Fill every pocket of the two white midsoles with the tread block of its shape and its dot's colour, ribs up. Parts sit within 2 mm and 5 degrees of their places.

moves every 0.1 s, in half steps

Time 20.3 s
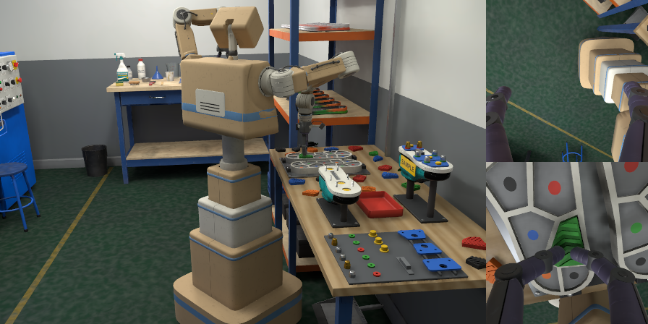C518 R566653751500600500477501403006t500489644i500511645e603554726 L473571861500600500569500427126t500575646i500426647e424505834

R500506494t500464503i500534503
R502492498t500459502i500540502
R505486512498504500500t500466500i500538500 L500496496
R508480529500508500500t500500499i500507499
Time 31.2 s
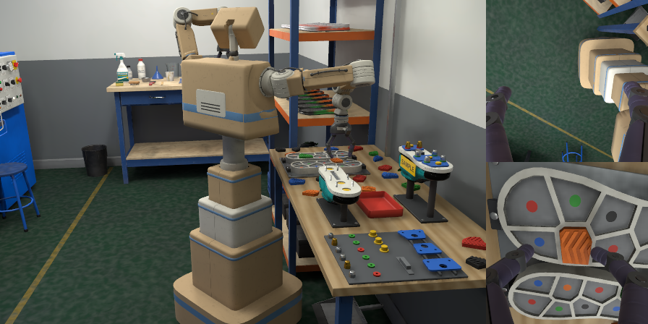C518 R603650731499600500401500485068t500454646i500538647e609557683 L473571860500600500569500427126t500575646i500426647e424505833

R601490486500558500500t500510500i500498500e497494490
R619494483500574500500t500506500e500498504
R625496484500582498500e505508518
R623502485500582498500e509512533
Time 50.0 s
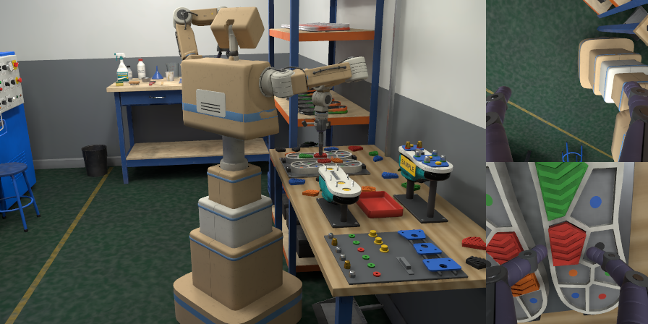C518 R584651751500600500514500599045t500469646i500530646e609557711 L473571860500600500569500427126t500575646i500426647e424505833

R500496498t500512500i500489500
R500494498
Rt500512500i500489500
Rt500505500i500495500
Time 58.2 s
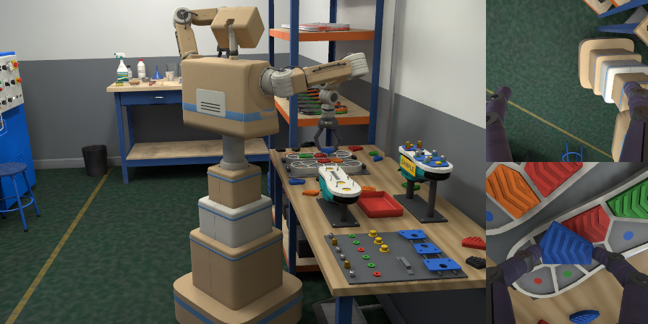C518 R592649753500600500413500549056t500464646i500536646e609553709 L473571860500600500569500427126t500575646i500426647e424505834

R409500539500418502500e478494582
R417502536500442502500e476492576
R428504532500468502500
R451512520502484502500
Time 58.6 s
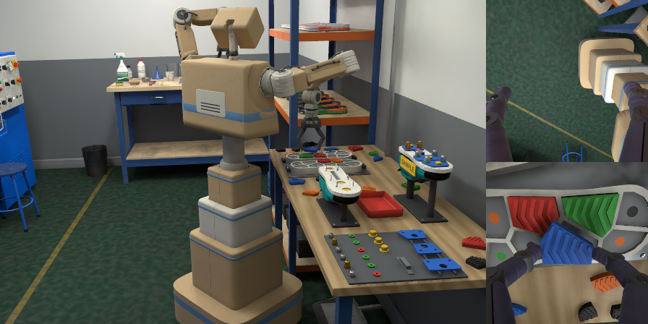C518 R572650761500600499400500504056t500464646i500536646e603552726 L473571861500600500569500427126t500575646i500426647e424505833

R477518508
R492514501500500500500
hold
hold
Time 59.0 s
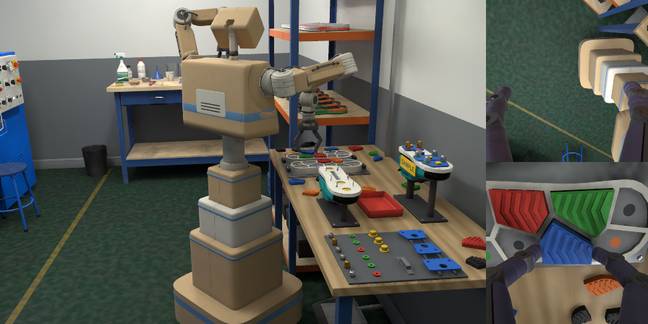C518 R571653762500600499400500503056t500464646i500536646e602555730 L473571861500600500569500427126t500575646i500426647e424505833

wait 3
R500498496
hold
hold
R500498498
hold
hold
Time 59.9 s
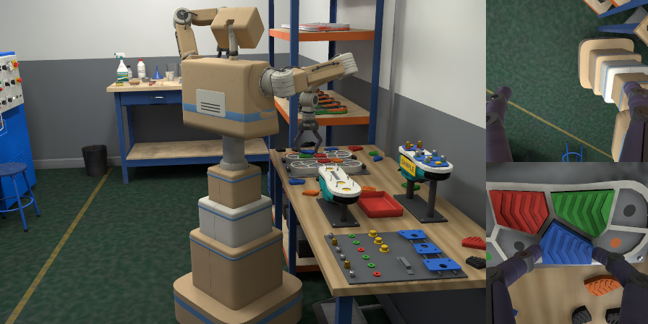C518 R571653762500600500400500503056t500464646i500536646e602555729 L473571861500600500569500427126t500575646i500426647e424505833

R500500496504498500500
R500502496506496500500
R500504496
R500504498
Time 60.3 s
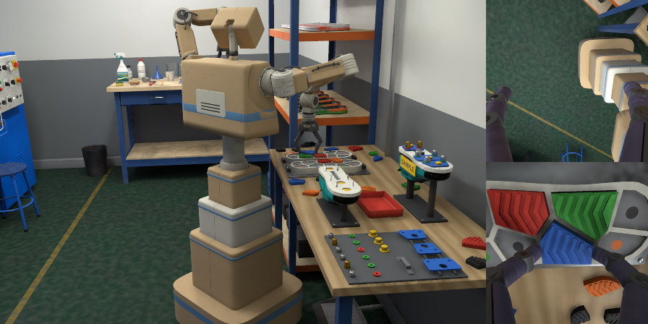C518 R571654762500600502400500501056t500464646i500536646e603556728 L473571860500600500569500427126t500575646i500426647e424505833

R500502498502500500500
hold
hold
Rt500507499i500489499
Rt500502500i500496500
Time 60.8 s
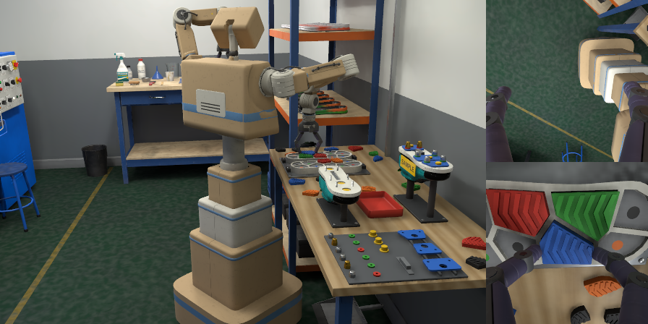C518 R571655762500600503400500501056t500463646i500536646e603556728 L473571861500600500569500427126t500575646i500426647e424505833

Rt500499500i500501500
Rt500497500i500503500
Rt500497500i500503500
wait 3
R500496498
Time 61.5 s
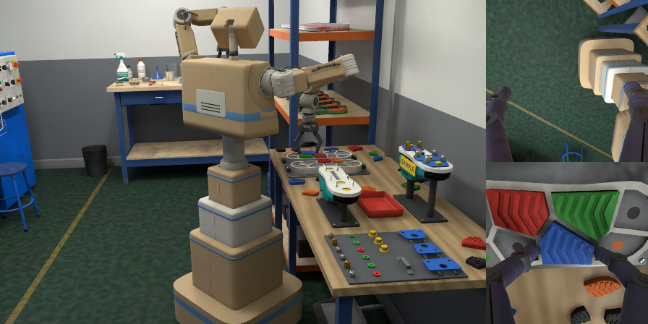C518 R571655762500600503400500501063t500459646i500539647e603556728 L473571861500600500569500427126t500575646i500426647e424505833

R500490498498500500500
R500482498
R498480498498500500500
R498484498496500500500
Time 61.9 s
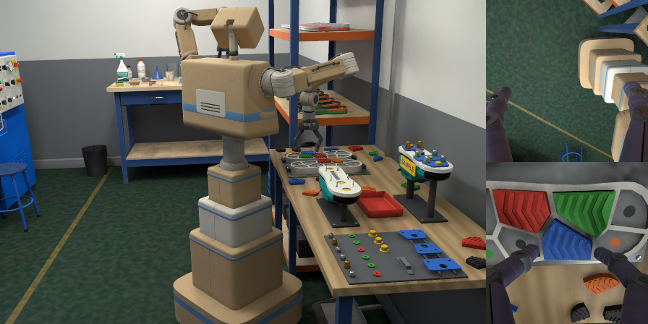C518 R571652762500600501400500501063t500459646i500539647e603554728 L473571861500600500569500427126t500575646i500426647e424505833

R500490498
hold
hold
hold
R498496498t500512500i500488500
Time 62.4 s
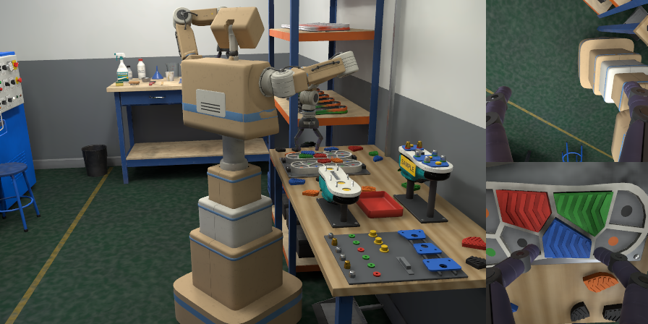C518 R571651762500600500400500501063t500459646i500539647e602553728 L473571861500600500569500427126t500575646i500426647e424505833

R498494496
R500496494t500512500i500488500
R500498494t500508498i500488497
R500498494t500503500i500496500
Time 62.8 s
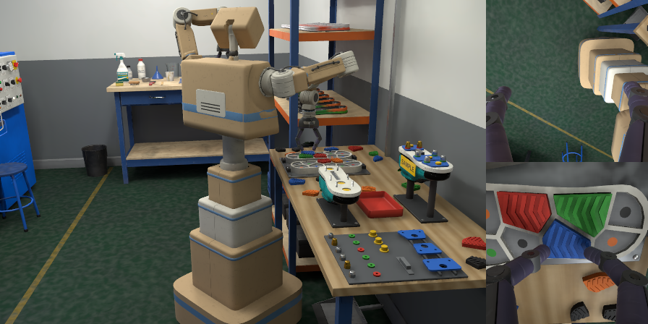C518 R571651761500600500400500501035t500474646i500526646e603553728 L473571861500600500569500427126t500575646i500426647e424505833

R500500494t500509498i500488497
Rt500499500i500502501
R500502498
R500508498t500496501
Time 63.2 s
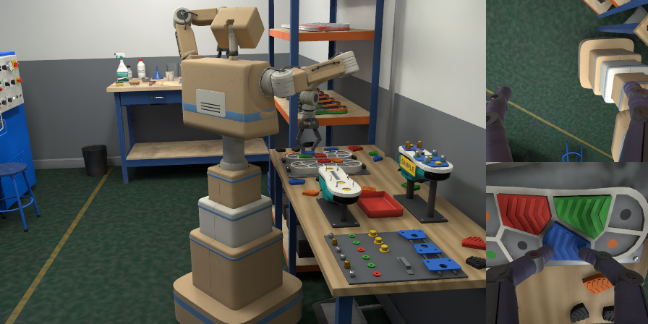C518 R571651761499600500400499501027t500477645i500521645e603554727 L473571861500600500569500427126t500575646i500426647e424505833

R498514498
R498512500
R498512500
R498514496
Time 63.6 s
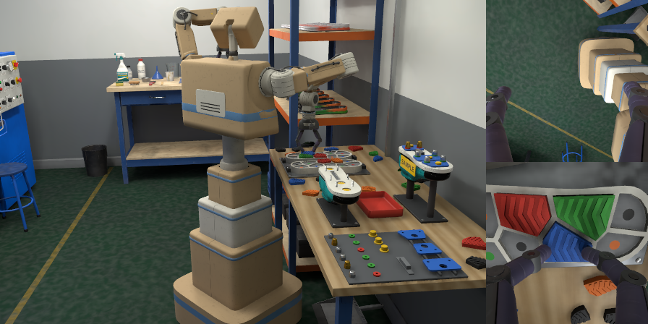C518 R571652761500600500400500501034t500474646i500525646e603555728 L473571860500600500569500427126t500575646i500426647e424505834

R499516492t500504499i500495499
R499520492t500505499i500493499
R500520494t500506499
R500520496
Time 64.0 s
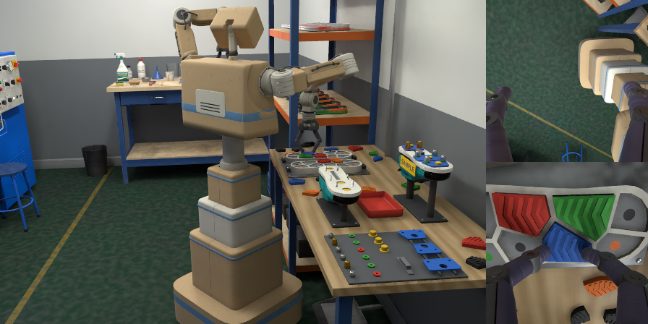C518 R571653761500600500400500501035t500473645i500524644e603555728 L472571861500600500569500427126t500575646i500426647e424505834

hold
hold
hold
R500506496
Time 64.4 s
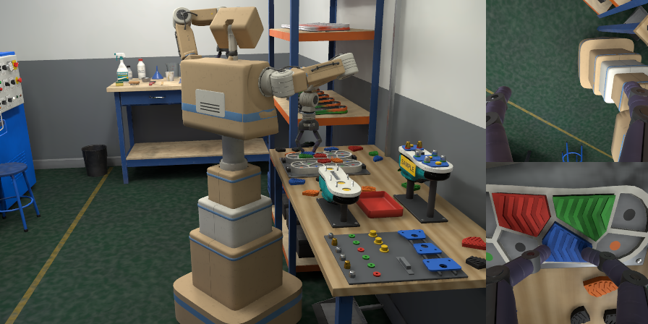C518 R571653761500600500400500501035t500473645i500524644e603555728 L473571861500600500569500427126t500575646i500426647e425505834

R502492496t500501500i500499501
R512482493t500490501i500513503
R529478492t500482501i500521502
R564484491i500519501
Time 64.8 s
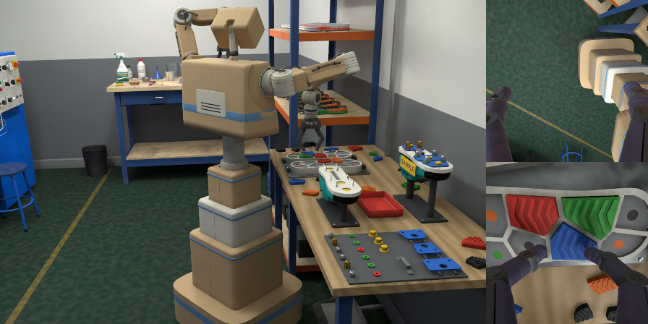C518 R575650760500600500400500501050t500465646i500532647e604553725 L473571861500600500569500427126t500575646i500426647e424505833

R593494489e520492442
R607500486e516496447
R611500487e513500455
R595500489e508502469
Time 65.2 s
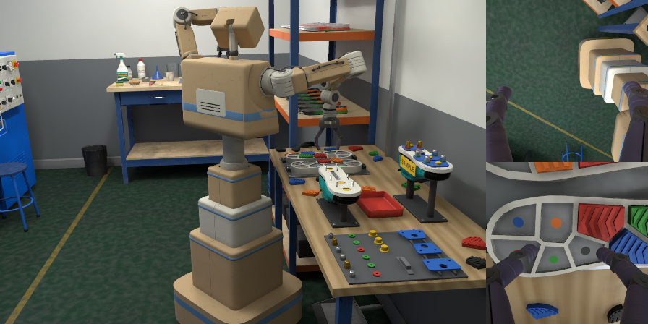C518 R597650758499600500400499501068t500457646i500542647e608553713 L473571860500600500569500428126t500575646i500426647e424505834

R577500490
R558498492
R540498495
R520498496
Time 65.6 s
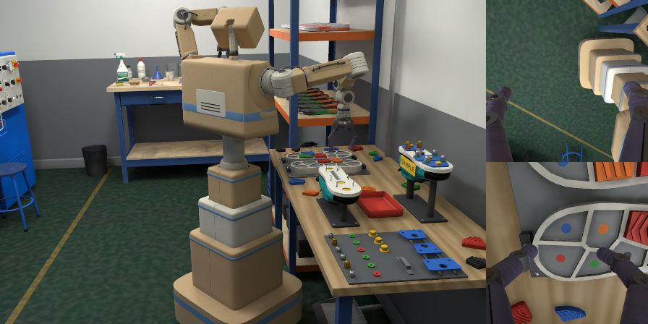C518 R610650757499600500400499501069t500457646i500543647e608553710 L473571860500600500569500427126t500575646i500426647e424505834

hold
hold
hold
hold
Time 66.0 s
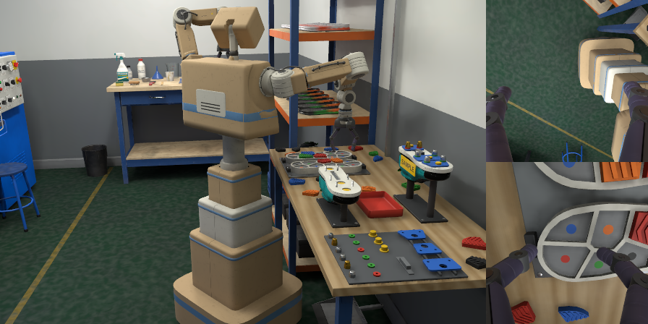C518 R611650757499600500400499501069t500457646i500543647e608553710 L473571860500600500569500427126t500575646i500426647e424505834

hold
R496498500
hold
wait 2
B500499504
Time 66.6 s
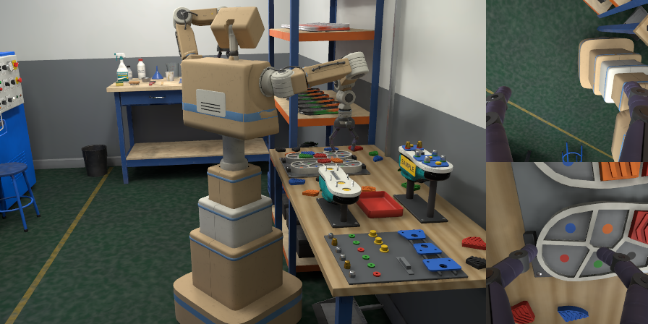C518 R611650757499600500400499501069t500457646i500543647e608553710 L473571860500600500569500427126t500575646i500426647e424505834

B500496515
B501492530
R500498498 B501488544
B501484557
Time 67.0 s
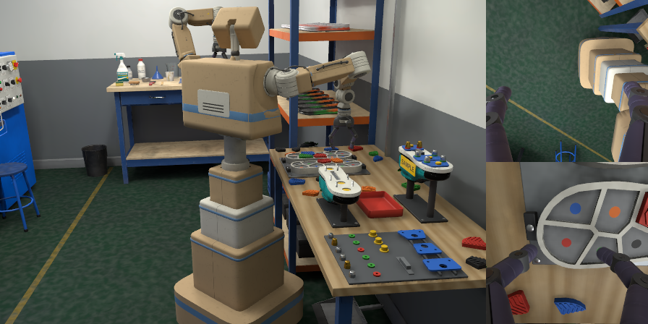C518 R611650764499600500400499495069t500457646i500543647e613553719 L467571858500600500573500432126t500575646i500426647e419505826

B501482565
B501481569
B502480570
B502481566
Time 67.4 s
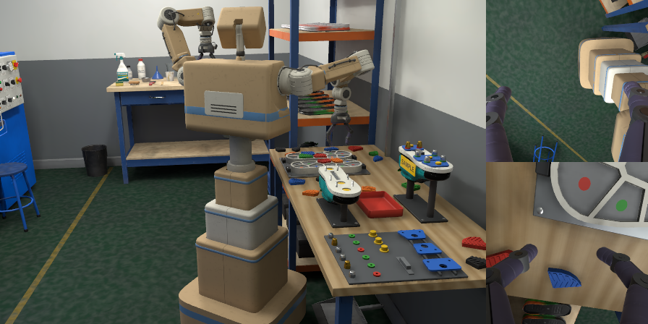C518 R611650785499600500404499473069t500457646i500543647e622553740 L449571845500600500587500450126t500575646i500426647e410505806

B501484558
B501487547
B501491533
B500495518
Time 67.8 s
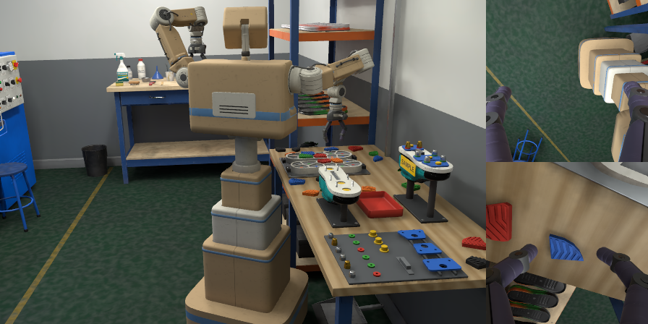C518 R608650800499600500409499459069t500457646i500543647e625553756 L440571835500600500593500463126t500575646i500426647e406505790

hold
hold
hold
hold
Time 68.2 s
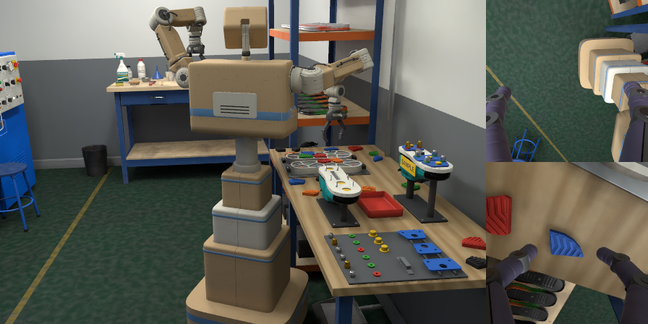C518 R608650801499600500409499458069t500457646i500543647e625553757 L439571835500600500593500464126t500575646i500426647e406505789

R504484498t500497500i500502500
R512474499
R536482503500502500500
R565500509500504500500
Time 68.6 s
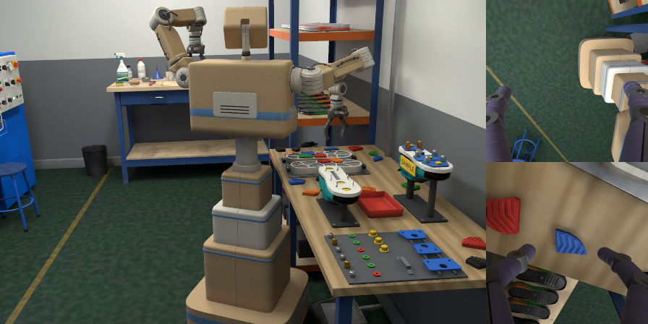C518 R611647801499600500409499459073t500455646i500544647e626552755 L439571835500600500593500464126t500575646i500426647e406505789

R593514513500506500500e508526497
R603522514502506498500e504534504
R589528511502506498500e501540510
R571530509e493540517
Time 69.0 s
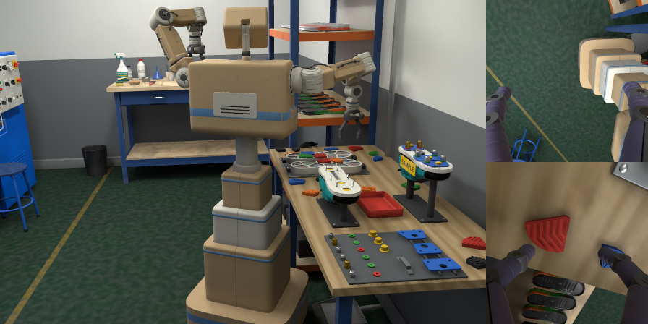C518 R632652804499600500407499463073t500455646i500544647e627558755 L439571835500600500593500464126t500575646i500426647e406505789

R540532503
R514530499502502498500
R500516500
hold
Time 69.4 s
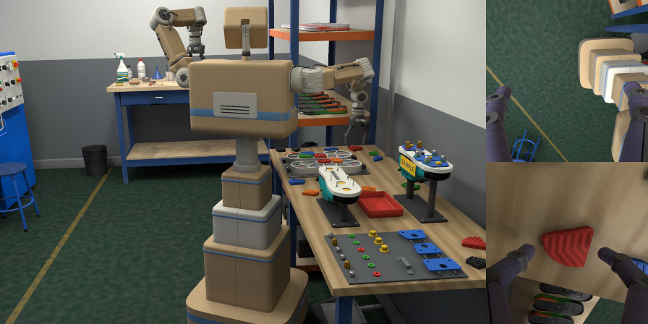C518 R637658805499600500407500464073t500455646i500544647e627563757 L439571835500600500593500464126t500575646i500426647e406505789

hold
R498498498
Rt500505500i500495500
R498508498
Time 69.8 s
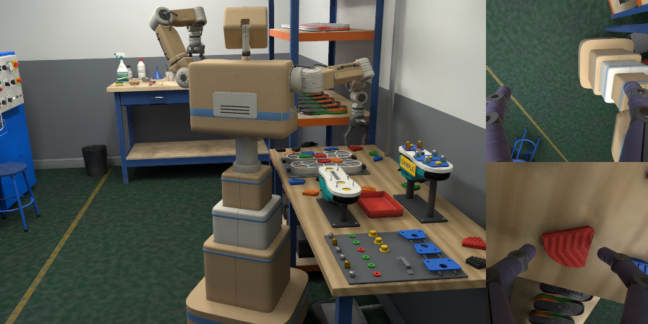C518 R637659805500600501407500464069t500457646i500542647e627563757 L439571835500600500593500464126t500575646i500426647e406505789

R500516498i500495500
R500516498t500505500i500495500
R498512496500502500500t500505500i500495500
R498506498t500505500i500495500
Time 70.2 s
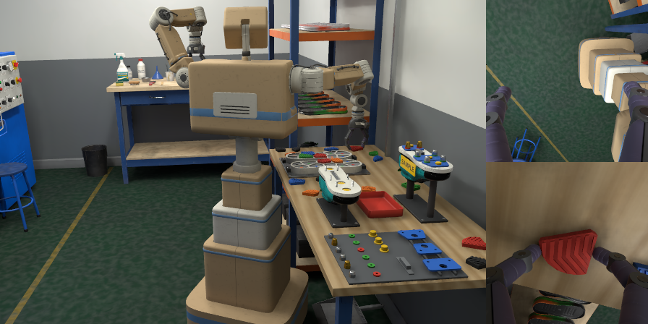C518 R637663805500600500406500465059t500462646i500537647e626566758 L439571835500600500593500464126t500575646i500426647e406505789

Rt500501500i500499500
Rt500504499i500494499
Rt500508498i500489498
Rt500510498i500486498
hold
R498494496t500509499i500485498
R498482496
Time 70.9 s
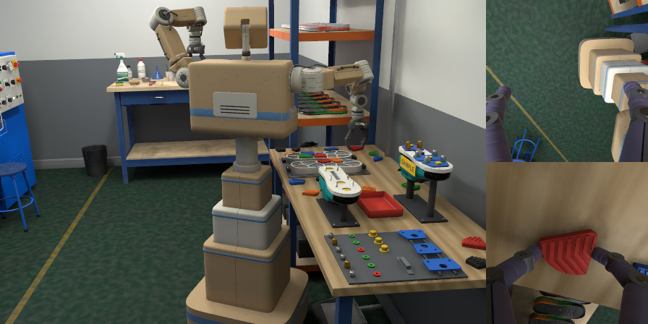C518 R637662805500600500406500465055t500464646i500535646e626566758 L439571835500600500593500464126t500575646i500426647e406505789

R496470494i500486498
R484462479
R471460462
R465464457
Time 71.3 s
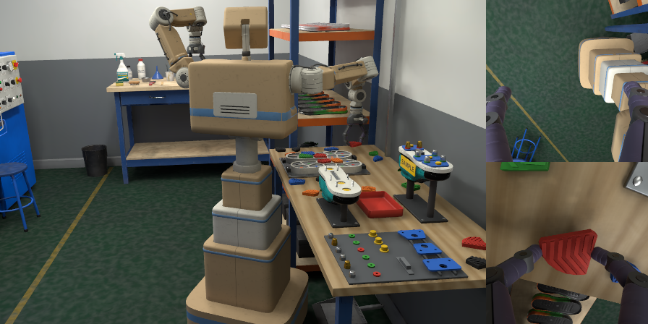C518 R634656801500600501406500465055t500464646i500535646e630561752 L439571835500600500593500464126t500575646i500426647e406505789

R463466457
R471474466
R480482475
R489490487
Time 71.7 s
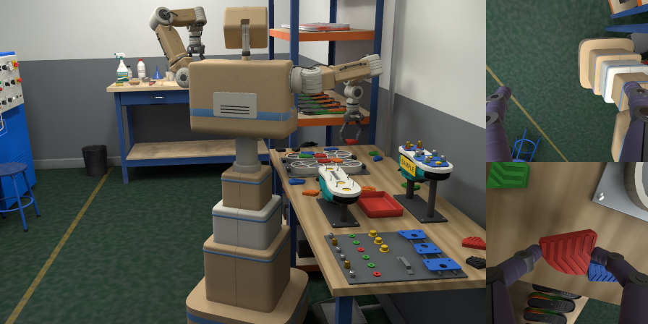C518 R628651794500600501406500465055t500464646i500535646e633558745 L439571834500600500593500464126t500575646i500426647e406505789

hold
hold
hold
B500502496
B501509482
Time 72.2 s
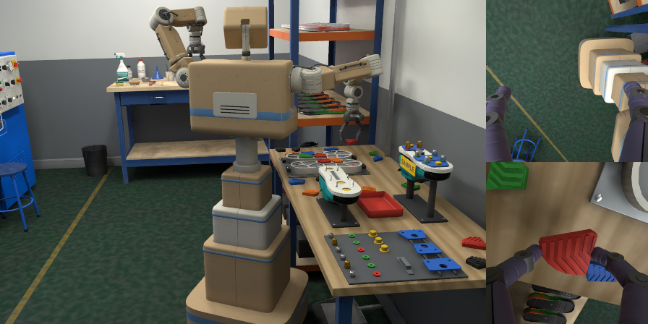C518 R628650793500600501406500465055t500464646i500535646e633558744 L439571835500600500593500464126t500575646i500426647e406505790

B503519464
B504526449
B504528444
B504526447
